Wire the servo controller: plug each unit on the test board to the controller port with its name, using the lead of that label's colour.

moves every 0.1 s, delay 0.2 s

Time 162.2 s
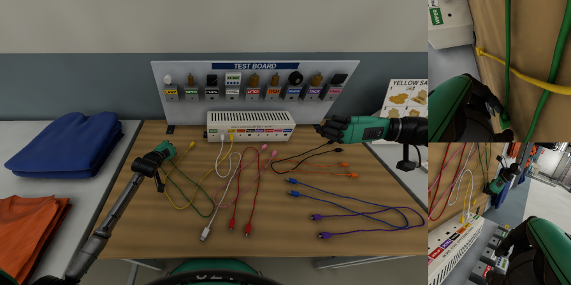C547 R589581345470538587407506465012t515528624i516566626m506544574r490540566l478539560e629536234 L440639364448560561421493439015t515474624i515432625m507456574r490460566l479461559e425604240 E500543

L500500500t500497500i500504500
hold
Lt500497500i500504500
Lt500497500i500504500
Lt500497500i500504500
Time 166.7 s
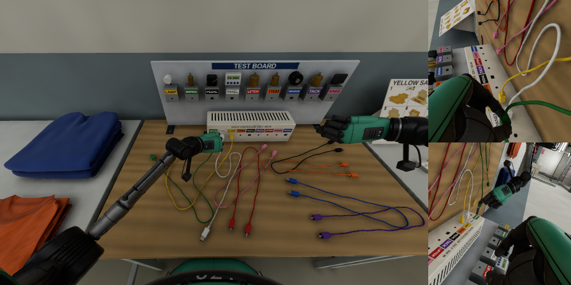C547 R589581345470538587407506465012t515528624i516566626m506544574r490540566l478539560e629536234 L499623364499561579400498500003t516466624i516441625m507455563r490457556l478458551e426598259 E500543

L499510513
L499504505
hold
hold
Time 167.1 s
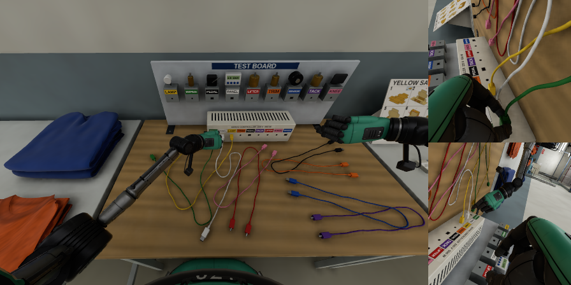C547 R589581345470538587407506465012t515528624i516566626m506544574r490540566l478539560e629536234 L499628371499561579400499500003t516466624i516441625m507455563r490457556l478458551e429596266 E500543

hold
L500501503501501500500
L500501505502502501500
L500500508
L500500509
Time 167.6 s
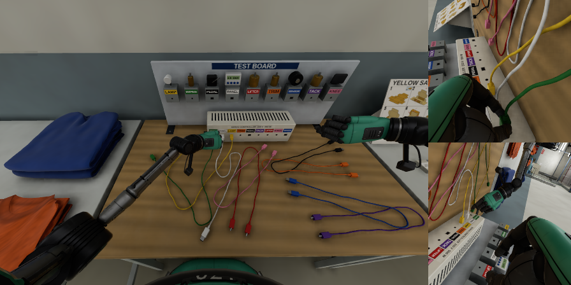C547 R589581345470538587407506465012t515528624i516566626m506544574r490540566l478539560e629536234 L499629372500560580400498501003t516466624i516441625m507455563r490457556l478458551e429595266 E500543

L500500508500500501500
L499500505500501502500
L499498504
L499497504500501501500
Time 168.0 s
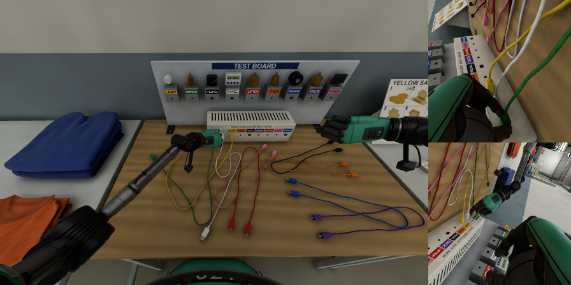C547 R589581345470538587407506465012t515528624i516566626m506544574r490540566l478539560e629536234 L499629375500560580400497502002t516466624i516441625m507455563r490457556l478458551e430594269 E500543

L499500505
L498503505500500501500
L498500504
L498496504500500501500
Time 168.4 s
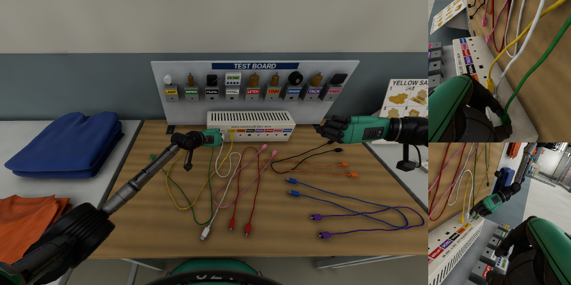C547 R589581345470538587407506465012t515528624i516566626m506544574r490540566l478539560e629536234 L499629376500560580400495504002t516466624i516441625m507455563r490457556l478458551e430593271 E500543

L498498504
L498501504
hold
hold
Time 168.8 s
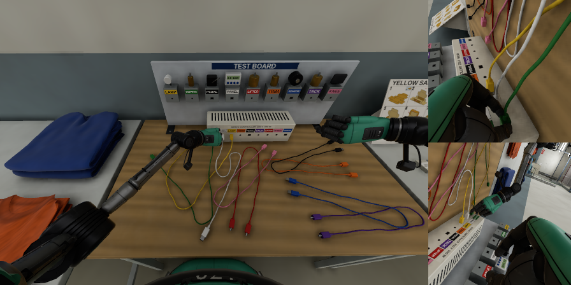C547 R589581345470538587407506465012t515528624i516566626m506544574r490540566l478539560e629536234 L499628376500560580400494504002t516466624i516441625m507455563r490457556l478458551e430593271 E500543

hold
L498502506
L498503508
L497499509501500501500
L496496509501500502500
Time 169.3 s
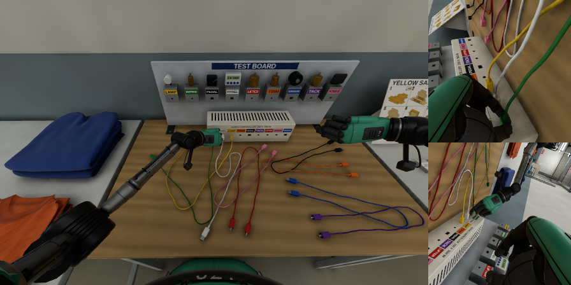C547 R589581345470538587407506465012t515528624i516566626m506544574r490540566l478539560e629536234 L499629377500561580400494504002t517465624i516441625m507455563r490457556l478458551e430593271 E500543

L496499509t502467483
L497504507
L497500506
L496497506500500501500
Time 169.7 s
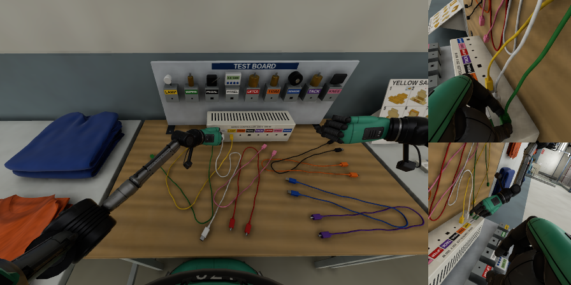C547 R589581345470538587407506465012t515528624i516566626m506544574r490540566l478539560e629536234 L498628378499560580400493505002t517465624i516441625m507455563r490457556l478458551e430592273 E500543

L497499506
L497500506t501468485i507534482
L497501506501499500500
hold
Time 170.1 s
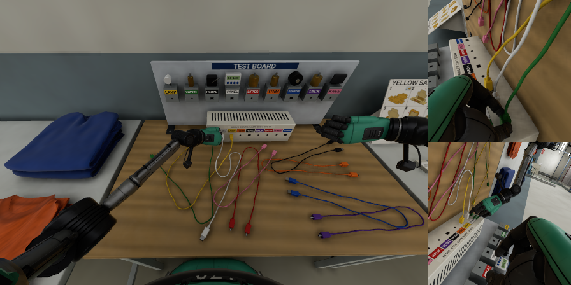C547 R589581345470538587407506465012t515528624i516566626m506544574r490540566l478539560e629536234 L498629378499561579400492505002t517465623i516441625m507455563r490457556l478458551e430592273 E500543

hold
hold
L498500503t500483494i503518493
L499500501500500500500t500499500i500501500
L499500501t500501500i500499500
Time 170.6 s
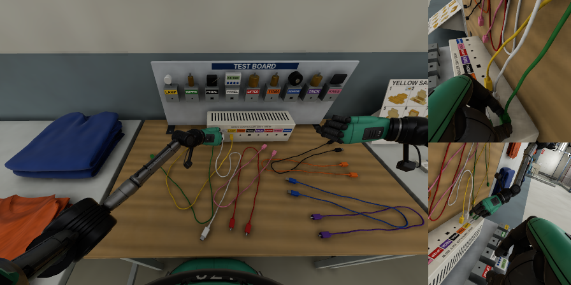C547 R589581345470538587407506465012t515528624i516566626m506544574r490540566l478539560e629536234 L499629378499560580400492505002t517465624i516441625m507455563r490457556l478458551e430592273 E500543

Lt500501500i500498500
Lt500501499
L500499500t500502500i500498500
L500492493t499505500i499496500m500501504r500500503l501501503e498504494
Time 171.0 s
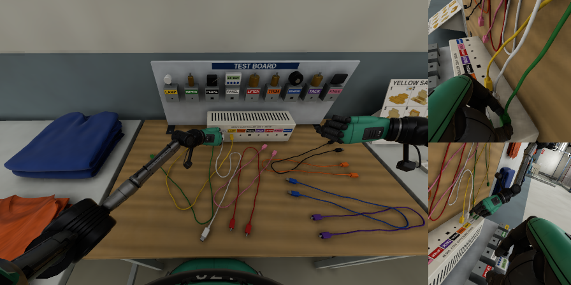C547 R589581345470538587407506465012t515528624i516566626m506544574r490540566l478539560e629536234 L499629377499560580400492505006t517467624i516438626m507455563r490457556l478458551e430592272 E500543

L500486486r500501504l500501503e494506489
L499483480m500501508r500502507l501502506e491507486
L500482475500499500500t499501501m499500505l500501503
L500483466500498500500m499499504r500499503l500500503
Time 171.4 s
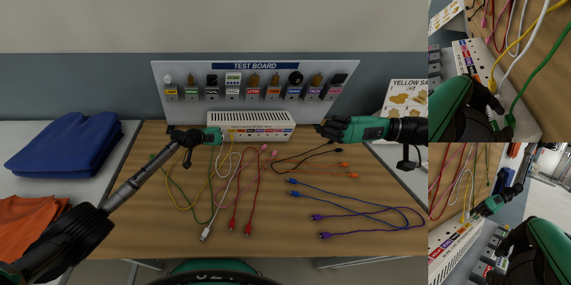C547 R589581345470538587407506465012t515528624i516566626m506544574r490540566l478539560e629536234 L499626374499560580400492505011t516471624i515435626m507456566r490458558l478459553e429593270 E500543

L500484458500497499500m500500502r500500502l500500502
L500486458500496499500i500501500m500500502r500500502
L500488465m500500502r500501502
L500493480500498500500m500500502l501500501
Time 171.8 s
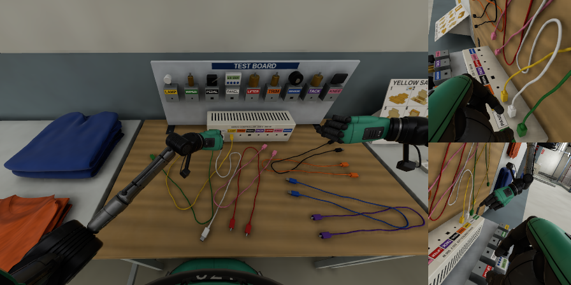C547 R589581345470538587407506465012t515528624i516566626m506544574r490540566l478539560e629536234 L499618360498560580400493503013t515473625i515433626m506456571r490458564l478460557e424597260 E500543

L500498494m500500502
hold
Ll500501501
hold
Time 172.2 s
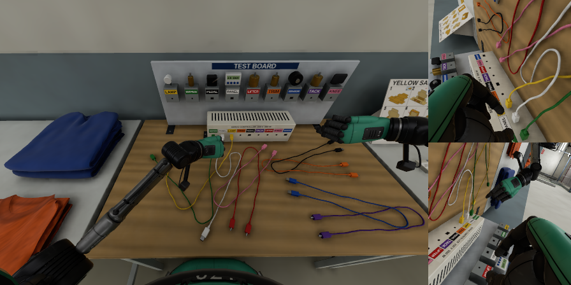C547 R589581345470538587407506465012t515528624i516566626m506544574r490540566l478539560e629536234 L498615351495560580400493499012t515473625i515434626m506456573r490459566l479460559e422600254 E500543

hold
R500488500498500499500 L491500507500505500500t499502500i500498500
R500476500497500498500 L480502515500510500500
R499467500496501498500 L470503523500514500500e470477518
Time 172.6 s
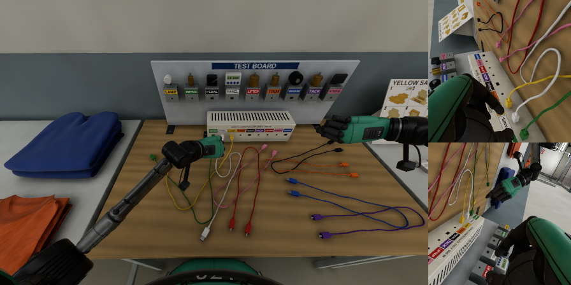C547 R589581345470539587407506465012t515528624i516566626m506544574r490540566l478539560e629536234 L498615351496560580400493500012t515473625i515434626m506456574r490460566l479461560e422600254 E500543

R499462501495501498500 L465502527500516500500e473475520
R500462501495500498500 L463501529500517500500e480476521
R500465501495500498500 L463502529500517500500
R500471500496500499500 L466503527500517500500
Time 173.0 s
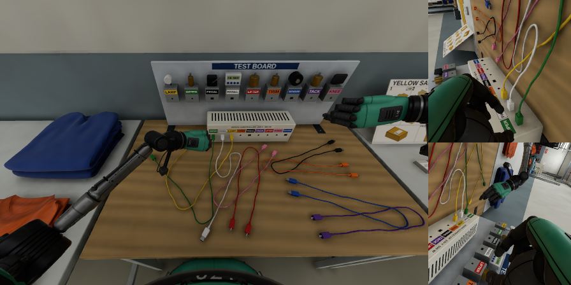C547 R589566345472545585406507465012t515528624i516566626m506544574r490540566l478539560e630534232 L486616361513560579403493521015t515474625i515432626m506456574r490460566l479461560e411591261 E500543

R500478500497500499500 L471505524500516500500
R500489500 L480512516500511500500
R500496500 L489519509501506500500
L495524504
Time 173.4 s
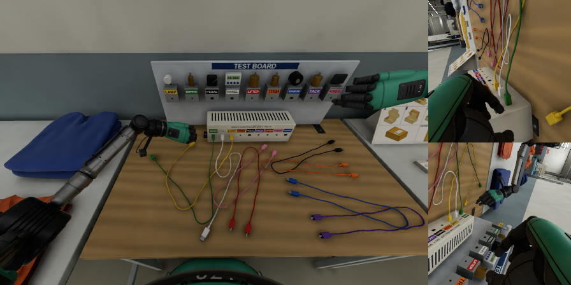C547 R589555345473550582407507465012t515528624i516566626m506544574r490540566l478539560e629534234 L473618372531560574410493544015t515475625i515432626m506456574r490460566l479461560e410584270 E500543

L499522501
R500500500 L500514500
L500505500
hold
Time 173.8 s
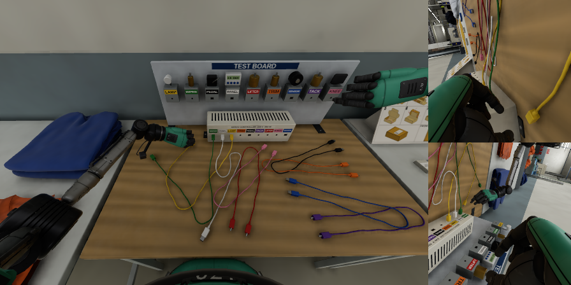C547 R589555345473550582407507465012t515528624i516566626m506544574r490540566l478539560e629533234 L471628373534560573412493547015t515475625i515432626m506456574r490460566l479461560e414585272 E500543

hold
L497506501499505500500
L495513503499510500500
L497515505500510500500
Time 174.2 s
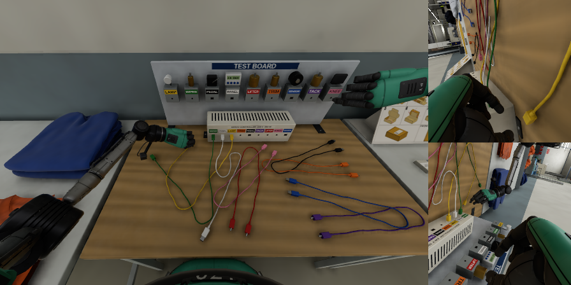C547 R589555345473550582407507465012t515528624i516566626m506544574r490540566l478539560e629533234 L471629373534560573412493547015t515475625i515432626m506456574r490460566l479461560e415585272 E500543

L498516504500507500500
L500517504499504501500
L502517503
L502510502500500500500
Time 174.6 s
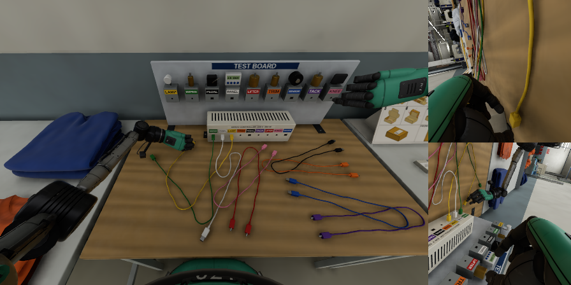C547 R589555345473550582407507465012t515528624i516566626m506544574r490540566l478539560e629533234 L470635375543560568418493558015t515475625i515432626m506456574r490460566l479461560e421583278 E500543

hold
hold
L500500500
hold
Lt500495500i500504500
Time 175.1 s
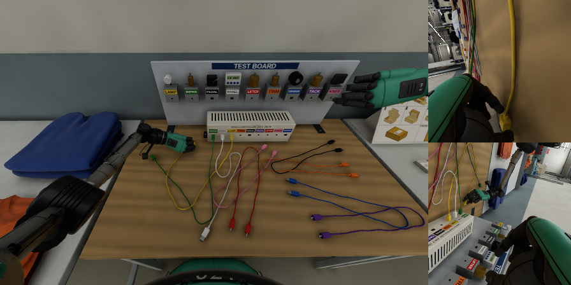C547 R589555345473550582407507465012t515528624i516566626m506544574r490540566l478539560e629533234 L470639376544560567419493559015t515475625i515432626m506456574r490460566l479461560e425581282 E500543

Lt500493500i500506500
L499500500t500493500i500506500
Lt501490497i501510497m500500499l500499499
Lt500498499i500503499m499500500l500499500
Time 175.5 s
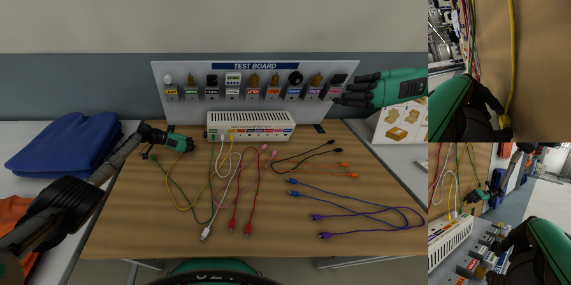C547 R589555345473550582407507465012t515528624i516566626m506544574r490540566l478539560e629533234 L470639376543560567419493559008t515469625i515437626m506456574r490460566l479461560e425581282 E500543

Li500501500m500500501
Lt500499500i500501500
Lt501490497i501510497m500500498r500500499l501500499
Lt502483494i503517493m500500497r500500497l501500497
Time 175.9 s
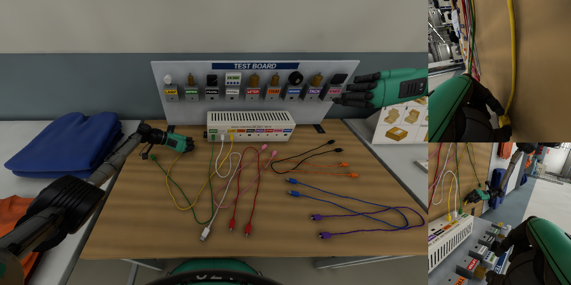C547 R589555345473550582407507465012t515528624i516566626m506544574r490540566l478539560e629533234 L470639376543560567419493558005t515468624i515439626m506456575r490460566l478460560e425581282 E500543

Li503516494m500500497
L500499500t501485495i502514495m500500497r500500497l501500497
L500494500t502484495i503515495m500500497r500500497
L500487500t502483494i503516494m500500497l500500498
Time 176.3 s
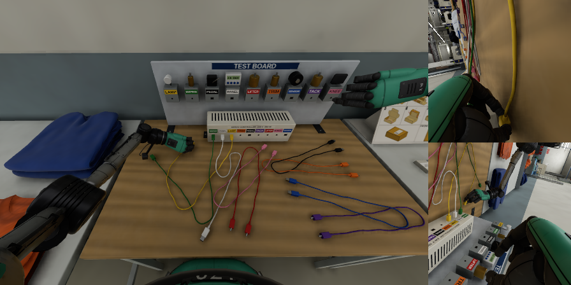C547 R589555345473550582407507465012t515528624i516566626m506544574r490540566l478539560e629533234 L470639376543560567419493558003t515466624i516441625m506456572r490460563l479460557e425581282 E500543

L500483500t502484495m500500497r500500497l500500498
L500481500t502486496i502514495m500500497l500500498
L499481500t502488496i501513495m500500497r500499497l500499498
L500483500t502489497i501511496m500500497l500499498
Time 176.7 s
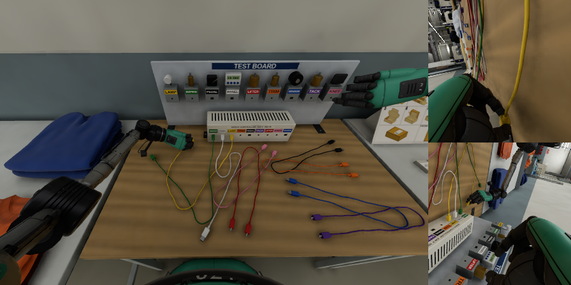C547 R589555345473550582407507465012t515528624i516566626m506544574r490540566l478539560e629533234 L470634376543560567419493558003t515466624i517440625m506456568r491460560l479460554e423581281 E500543

L500489500t501491497i500510497m500500497r499499498
Li501509497r499499499l500499499
Lt501492498m500499498l500499499
Li501508498r500499499
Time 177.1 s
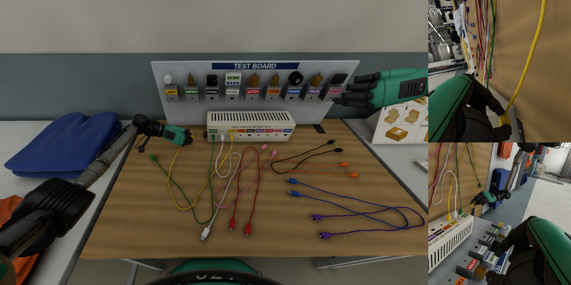C547 R589555345473550582407507465012t515528624i516566626m506544574r490540566l478539560e629533234 L470628376543560567419493558003t515466624i516440625m506456564r490459557l479459552e420581280 E500543

L500498500t502488496i502512496r500499500
L496487500501496500500t503477491i504522491m500500502l500500501
L492473502501491499500t505466484i507532483e480500488
L488462502500487498500i507533482m500500501e475498486
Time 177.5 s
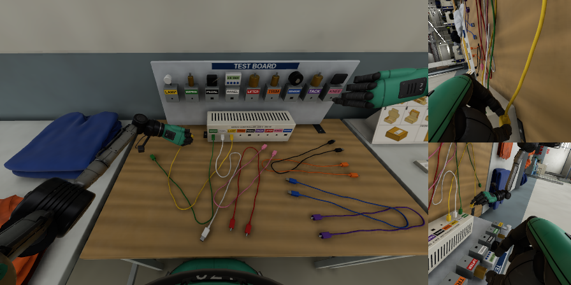C547 R589555345473550582407507465012t515528624i516566626m506544574r490540566l478539560e629533234 L470628376543560567419493559004t515466624i516440625m507455563r490458556l478458551e420581280 E500543

L486456503499485497500t504467484m500500499l500500499e475496486
L485454503500483497500i507533482r500499499
L486452504500483497500
L486452504499483497500
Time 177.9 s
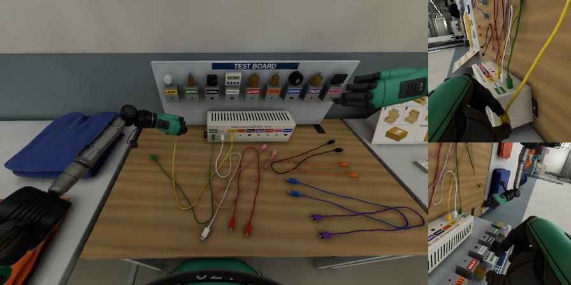C547 R589555345473550582407507465012t515528624i516566626m506544574r490540566l478539560e629533234 L465613377532560574410495543002t515465624i516441625m507455564r490458557l478458552e410580274 E500543

L486452504499483497500
L486453504499483498500
L486458506499484498500
L489477512500488498500
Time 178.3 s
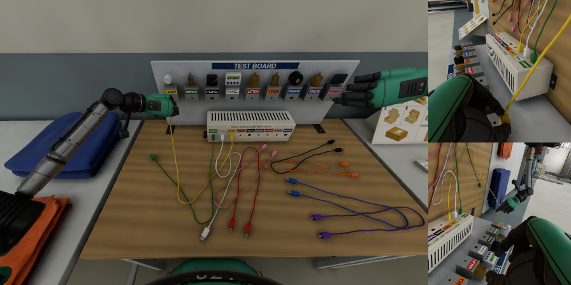C547 R589555345473550582407507465012t515528624i516566626m506544574r490540566l478539560e629533234 L457590379512559580401499515002t515465624i516441625m507455563r490457556l478458551e402576271 E500543

L493500518500492498500
L497516520
L498522519
L500520517
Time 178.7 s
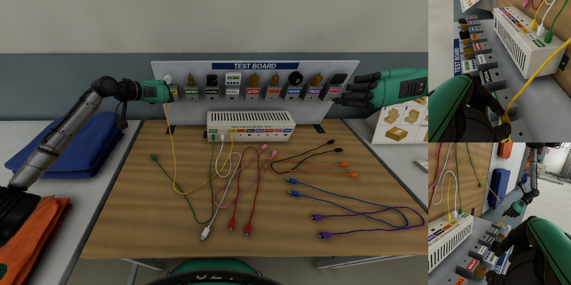C547 R589555345473550582407507465012t515528624i516566626m506544574r490540566l478539560e629533234 L453583386500560580400502499002t515465624i516441625m507455563r490457556l478458551e401573273 E500543

L500515514
L500507508
L500502502
hold
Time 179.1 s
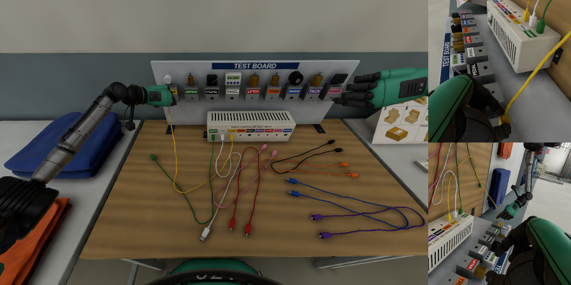C547 R589555345473550582407507465012t515528624i516566626m506544574r490540566l478539560e629533234 L452591392501560580400502499002t515465624i516441625m507455563r490457556l478458551e406574277 E500543

hold
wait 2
L500500502499500500500
L499500505
L500499507
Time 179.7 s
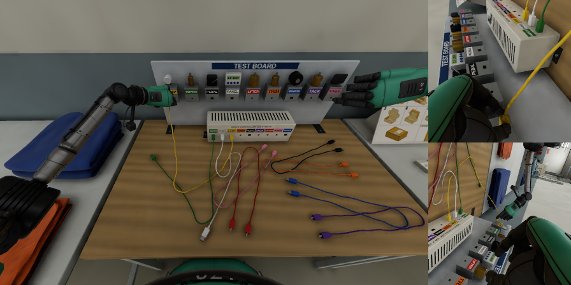C547 R589555345473550582407507465012t515528624i516566626m506544574r490540566l478539560e629533234 L452591392500560580400502499002t515465624i516441625m507455563r490457556l478458551e407574277 E500543

L500500507500501501500
L499500506
L499499505500501502500
L499498504
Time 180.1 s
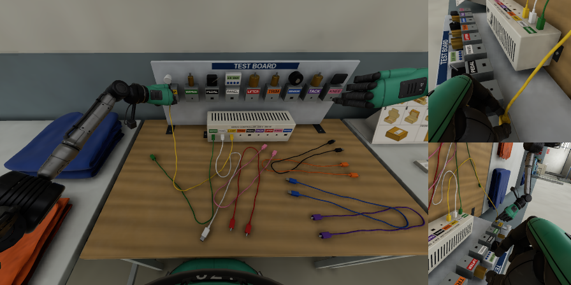C547 R589555345473550582407507465012t515528624i516566626m506544574r490540566l478539560e629533234 L452592395501560580400501500002t515465624i516441625m507455563r490457556l478458551e409573279 E500543

L499498504500501501500
L499501504
L499503504500500501500
L499501504
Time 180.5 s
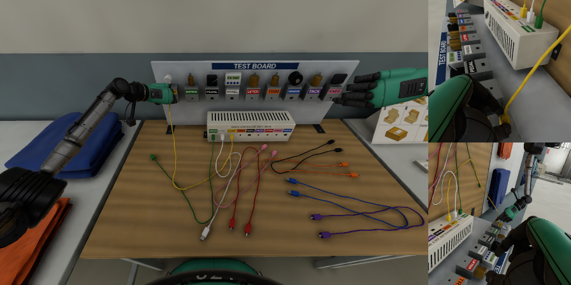C547 R589555345473550582407507465012t515528624i516566626m506544574r490540566l478539560e629533234 L452591396501561580400499502002t515465624i516440625m507455563r490457556l478458551e409572281 E500543

L499497504
hold
L498501504501500501500
hold
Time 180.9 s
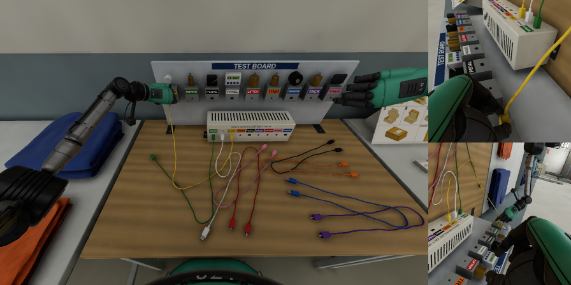C547 R589555345473550582407507465012t515528624i516566626m506544574r490540566l478539560e629534235 L452591397501561579400498502002t516465624i516440625m507455563r490457556l478458551e410572282 E500543

hold
hold
L499503506500499501500
L498504508500499503500
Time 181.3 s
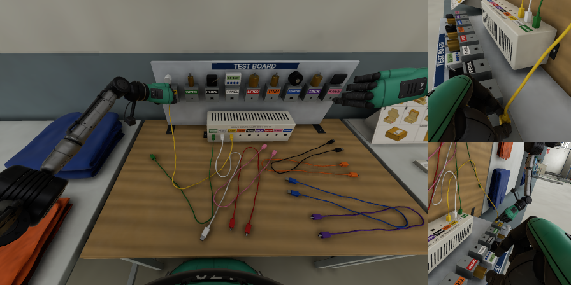C547 R589555345473550582407507465012t515528624i516566626m506544574r490540566l478539560e629534235 L452591397500560580400497502002t516464624i516440625m507455563r490457556l478458551e410572282 E500543

L497500509500500503500
L497497509500500502500
L497500508500500502500
L497503507t502469485
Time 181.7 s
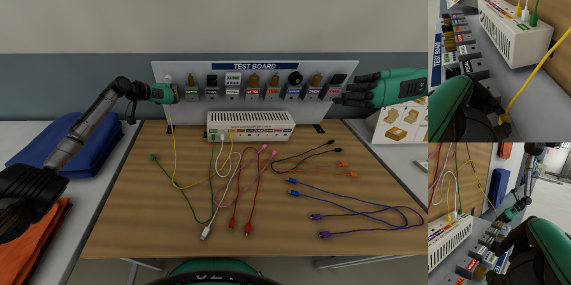C547 R589555345473550582407507465012t515528624i516566626m506544574r490540566l478539560e629534235 L452592398499561580400495502002t516464624i516440625m507455563r490457556l478458551e411571283 E500543

L497501507
L497499507
hold
L496501507
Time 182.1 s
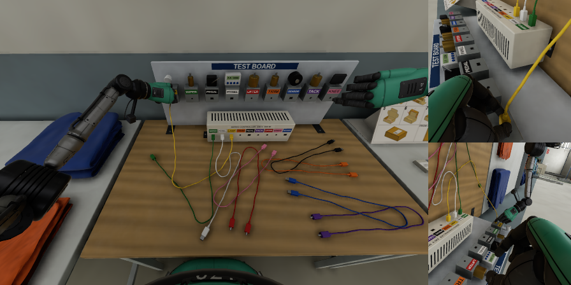C547 R589555345473550582407507465012t515528624i516566626m506544574r490540566l478539560e629534235 L452591399498561579400493503002t517464623i516440625m507455563r490457556l478458551e411570284 E500543

hold
hold
hold
L498500504t500476490i505527487
L499500501500499500500t500492497i502510497
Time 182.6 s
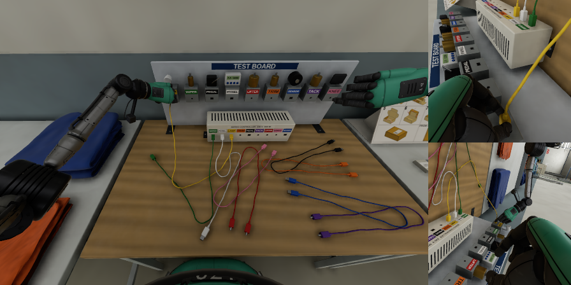C547 R589555345473550582407507465012t515528624i516566626m506544574r490540566l478539560e629534235 L452591399498561579400493503002t517464623i516440625m507455563r490457556l478458551e411570284 E500543

L500500501t500501500i500499500
Lt500501500
Lt500501500i499499500
L499499500t500502500i500499500
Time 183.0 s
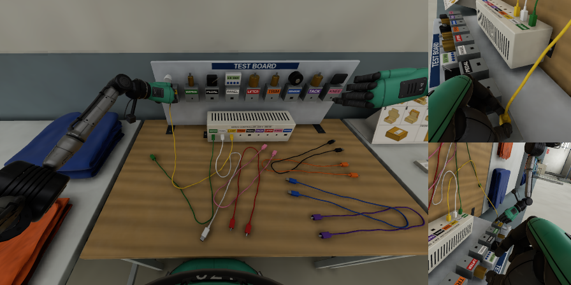C547 R589555345473550582407507465012t515528624i516566626m506544574r490540566l478539560e629533234 L452591398498561579400493503003t517465624i516439625m507455563r490457556l478458551e411570283 E500543

L500493494t500504500i500497500
L500487487i500497500
L499484481t500503500m500500502r500501502l500500501
L500484477t499502501m500501506r500502503l501502503
